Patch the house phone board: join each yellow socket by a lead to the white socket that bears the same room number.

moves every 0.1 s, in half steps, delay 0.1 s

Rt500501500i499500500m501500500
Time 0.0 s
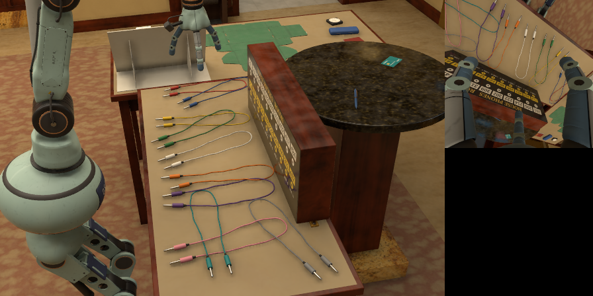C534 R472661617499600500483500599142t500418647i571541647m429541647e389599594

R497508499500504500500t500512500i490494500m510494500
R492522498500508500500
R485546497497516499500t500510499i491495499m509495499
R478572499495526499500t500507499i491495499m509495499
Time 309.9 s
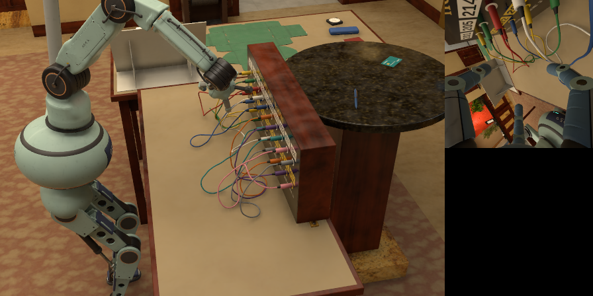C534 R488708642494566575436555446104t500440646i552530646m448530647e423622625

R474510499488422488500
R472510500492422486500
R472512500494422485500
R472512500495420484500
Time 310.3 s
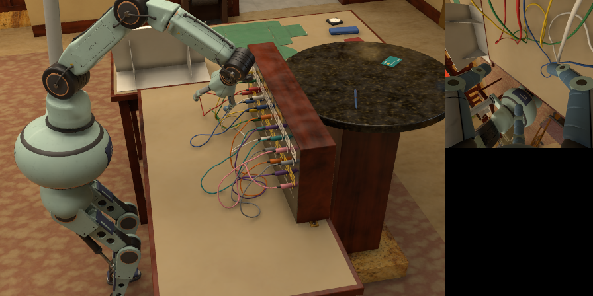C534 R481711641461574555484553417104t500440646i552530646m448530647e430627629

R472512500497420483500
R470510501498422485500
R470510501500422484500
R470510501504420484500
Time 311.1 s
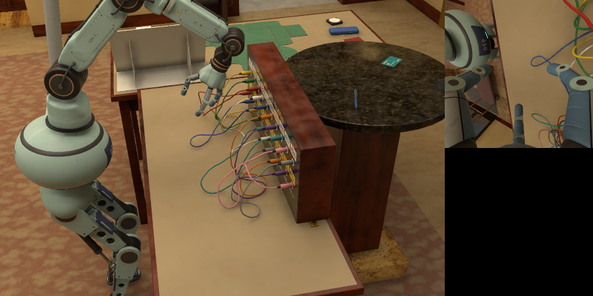C534 R468717639451587498581545462104t500440646i552530646m448530647e423619644

R468508498515420489500
R468510498517424493500
R469508499516428495500
R471506498515432498500
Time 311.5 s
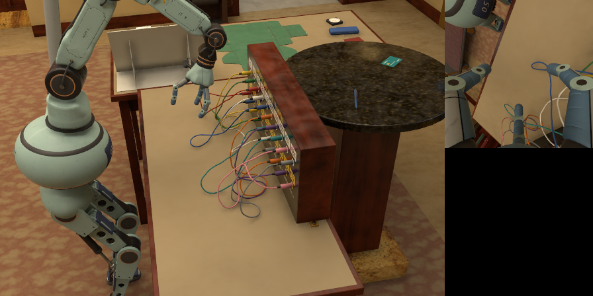C534 R461719638464592483590539519104t500440646i552530646m448530647e412611648

R477502497512446500500
R485498497507462500500
R493496500504478500500
R496496500503490501500
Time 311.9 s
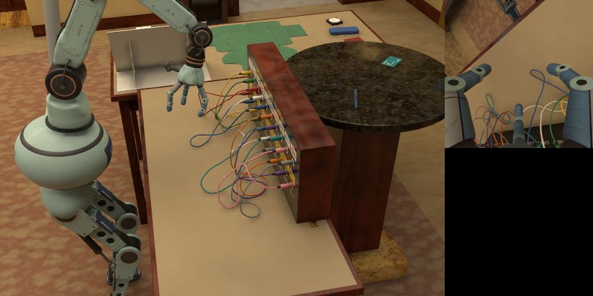C534 R457719638473594478575535557104t500440646i552530646m448530647e405607648

hold
hold
R500500500500500500500
hold
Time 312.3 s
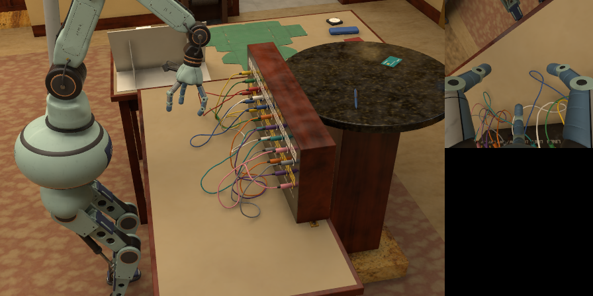C534 R456719638474594478572534561104t500440646i552530646m448530647e404606648

hold
hold
hold
hold
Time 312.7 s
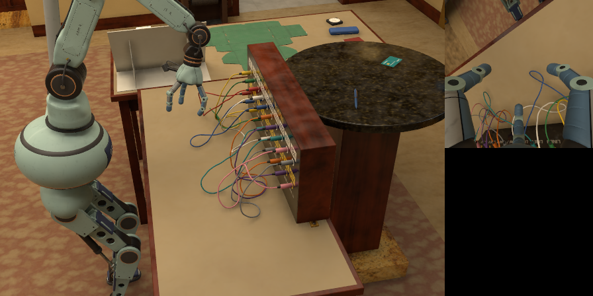C534 R456719638474594478572534561104t500440646i552530646m448530647e404606648

hold
hold
hold
hold
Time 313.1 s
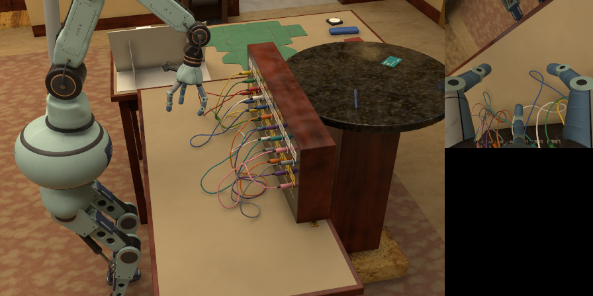C534 R456719638474594478572534561104t500440646i552530646m448530647e404606648

done
